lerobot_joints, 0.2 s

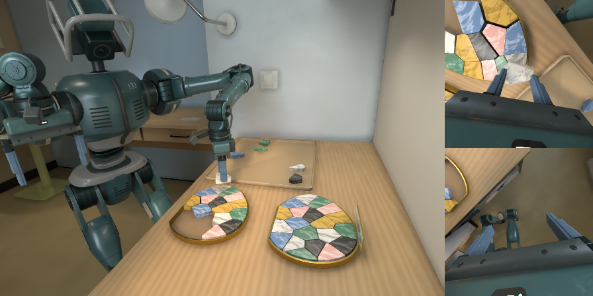R joints 114 66 -90 124 -69 102 -119, 340 -257 229, 0 0 -100, 0 -100 0, 110. L joints 100 44 -107 113 92 -79 -61, 411 172 70, -1 1 -100, -79 62 2, 50. Torso joints 332. Base. Camera 980 -355 444, -68 64 -35, 70 71 -7
{"right_j1.pos": 114.2, "right_j2.pos": 65.6, "right_j3.pos": -90.0, "right_j4.pos": 124.5, "right_j5.pos": -69.0, "right_j6.pos": 102.2, "right_j7.pos": -118.9, "right_grip.pos": 100, "left_j1.pos": 99.7, "left_j2.pos": 44.5, "left_j3.pos": -107.1, "left_j4.pos": 113.2, "left_j5.pos": 92.5, "left_j6.pos": -78.8, "left_j7.pos": -60.7, "left_grip.pos": 45, "t1.pos": 331.7, "forward.pos": 0.0, "left.pos": 0.0, "turn_left.pos": 0.0}

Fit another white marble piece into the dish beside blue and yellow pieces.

{"right_j1.pos": 114.3, "right_j2.pos": 65.6, "right_j3.pos": -89.9, "right_j4.pos": 124.4, "right_j5.pos": -68.9, "right_j6.pos": 102.3, "right_j7.pos": -118.9, "right_grip.pos": 100, "left_j1.pos": 98.6, "left_j2.pos": 34.0, "left_j3.pos": -105.4, "left_j4.pos": 108.5, "left_j5.pos": 93.7, "left_j6.pos": -78.0, "left_j7.pos": -62.5, "left_grip.pos": 42, "t1.pos": 330.6, "forward.pos": 0.0, "left.pos": 0.0, "turn_left.pos": 0.0}
